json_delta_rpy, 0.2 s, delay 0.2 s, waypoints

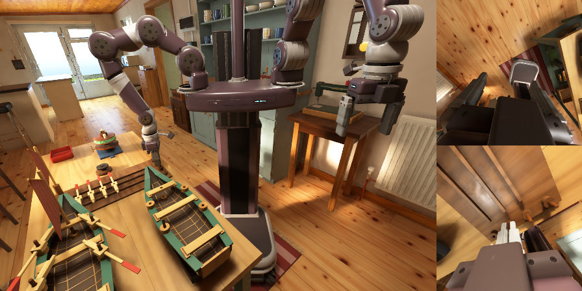R 113 -385 49, 0 1 -100, -97 -26 0, 6. L 404 287 310, 0 0 -100, 0 -100 0, 94. Base. Camera 872 -42 519, -89 -7 -46, -4 100 -6

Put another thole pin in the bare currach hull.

{"right": {"position": {"x": 0.2, "y": 0.9, "z": -0.2}, "grip": 0.03}, "left": {"position": {"x": 0.0, "y": 0.5, "z": -0.1}, "rotation": {"roll": 0.0, "pitch": -0.1, "yaw": 0.0}}, "base": {"forward": -0.1, "left": -0.1, "turn_left": 0.0}}
